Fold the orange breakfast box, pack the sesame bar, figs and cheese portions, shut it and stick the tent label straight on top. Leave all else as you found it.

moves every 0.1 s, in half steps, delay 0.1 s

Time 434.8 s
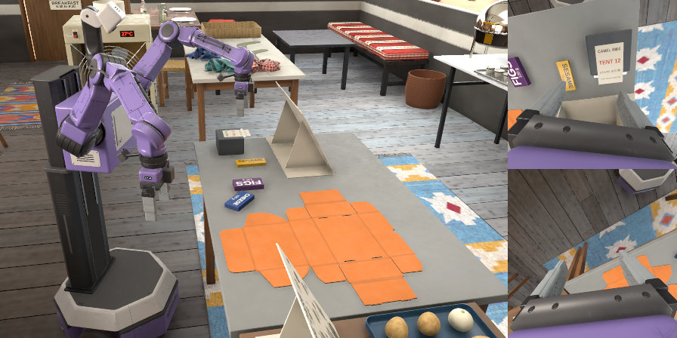C527 R438661512500600500515500599094e395589582 L490662705500600500515500599094e417593744

hold
R500496500 L500496500
R500488500e500488500 L500488500e500488500
R500476500e500476500 L500476500e500476500
R500462500e500460500 L500462500e500460500
R498452501e500452500 L498452501e500452500
R498440501e498446501 L498440501e497446499
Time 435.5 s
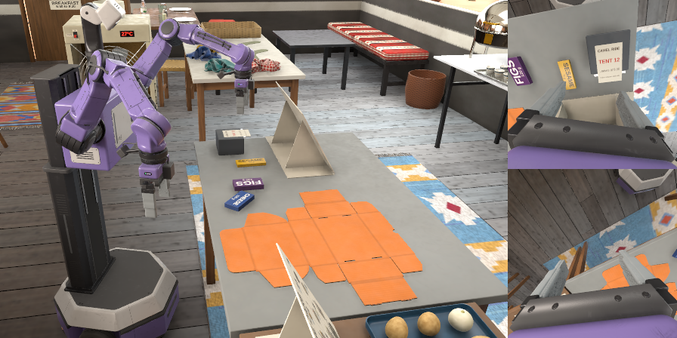C527 R438657512500600500515500599094e395583582 L490657705500600500515500599094e417587744

R500438500e497446499 L498438501e497446499
R500442500e497448499 L500442500e499448498
R500448500e500450500 L500448500e500450500
R500450500e500450500 L502450499e500450500
R500448500e500450500 L500448500e500450500
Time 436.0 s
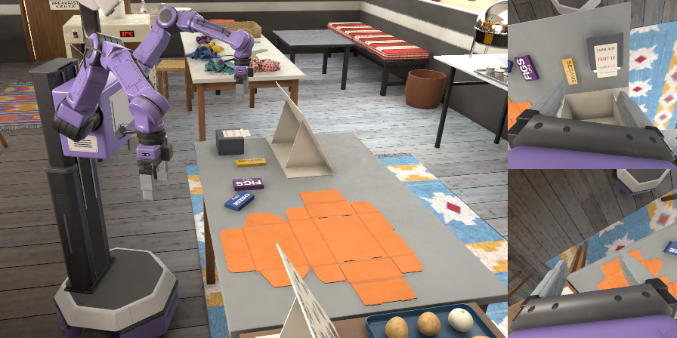C527 R438644512500600500515500599094e395571582 L490644705500600500515500599094e416575744

R500450500e500450500 L500450500e500450500
R500450500e500450500 L500450500e500450500
R500450500e500450500 L500450500e500450500
R500450500e500450500 L500450500e500450500
R500450500e500450500 L500450500e500450500
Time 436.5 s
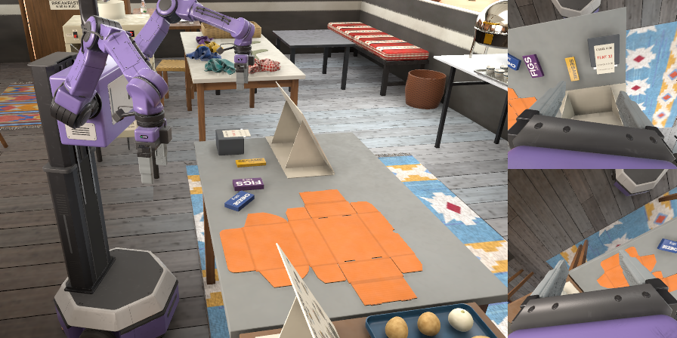C527 R438632512500600500515500599094e395560582 L490633705500600500515500599094e416564744

R500450500e500450500 L500452500e500450500
R500450500e500450500 L500450500e500450500
R500450500e500450500 L500452500e500450500
R500452500e500450500 L500452500e500450500
R500452500e500450500 L500452500e500450500
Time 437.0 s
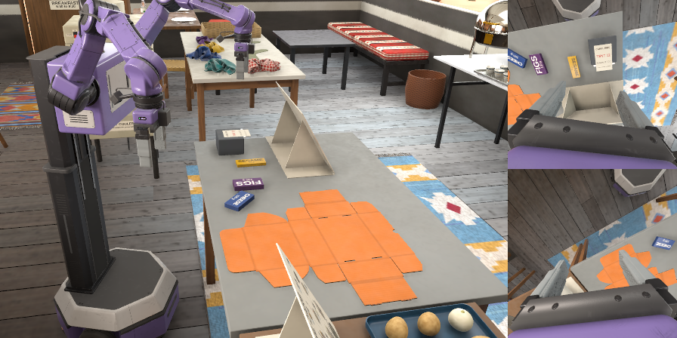C527 R438621512500600500515500599094e395549582 L490622705500600500515500599094e416553744

R498456501e503450501 L498454501e501452502
R498464501e504454500 L498462501e502454503
R498476501e503468501 L500476500e502468503
L500490500
hold
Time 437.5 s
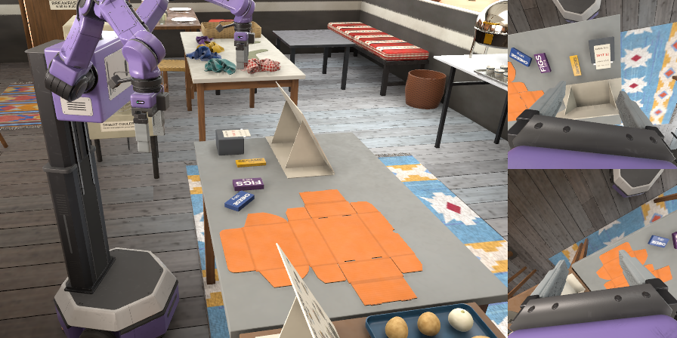C527 R438613512500600500515500599094e395540582 L490614705500600500515500599094e417544744

hold
hold
hold
R500500500
R499510505502496503500
R495534515505486509500
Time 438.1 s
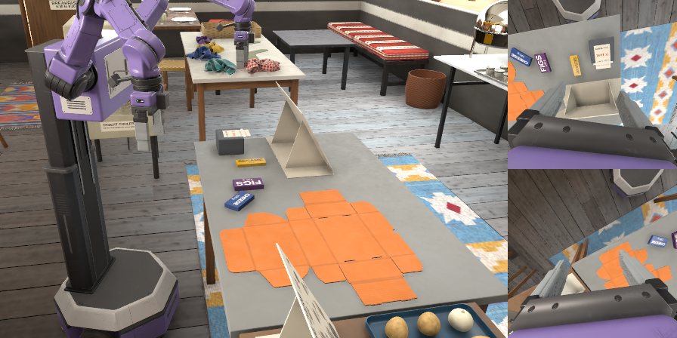C527 R438613512500600500515500599094e395540582 L490614705500600500515500599094e417545744

R490562530510474517500e507510484
R484590547517462525500e508514474
R476612564523448530500e509518464
R468628582528432535500e514524461
R461634601533418536500e514528457
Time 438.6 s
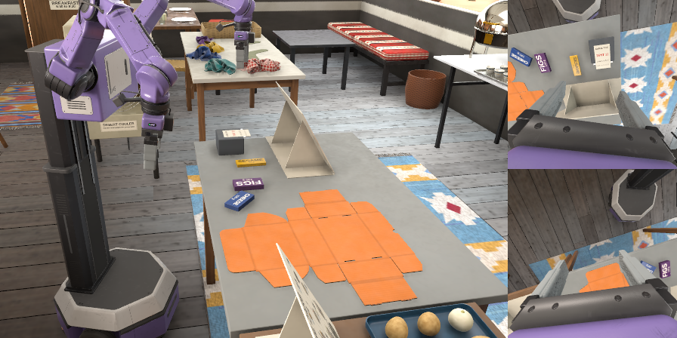C527 R434634523479597510484486598094e397544577 L490614705500600500515500599094e417545744

R458634616540404534500e516534453
R456626627546392530500e514536450
R460614634551380526500e513540448
R466598637554374516500e509542445
R476582638557368505500e505544446
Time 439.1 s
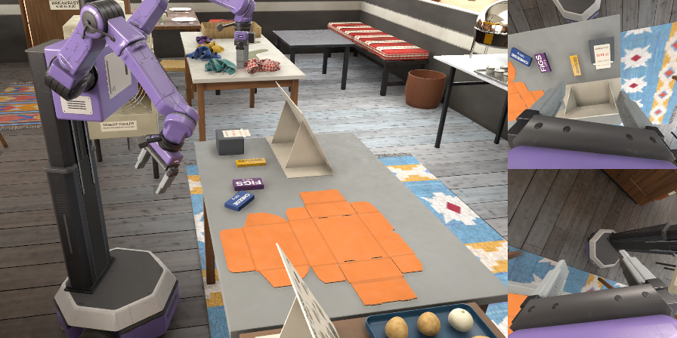C527 R424661551447584509426449544094e401552566 L490614705500600500515500599094e417545744

R490564637558366495500e500544446
R506546634556366485500e497544448
R523528631554372477500e493542450
R536512625550378467500e490540452
R545496617544388461500e485538455
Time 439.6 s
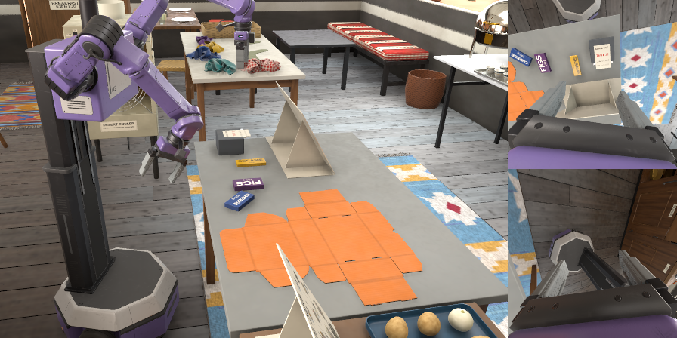C527 R426672581456589493430461440094e401562555 L490614705500600500515500599094e417545744

R551482607540398457500e482534459
R551472595532412457500e483530464
R548464583526426458500e484526470
R541464568520442464500e486522473
R533468550513456471500e489518481
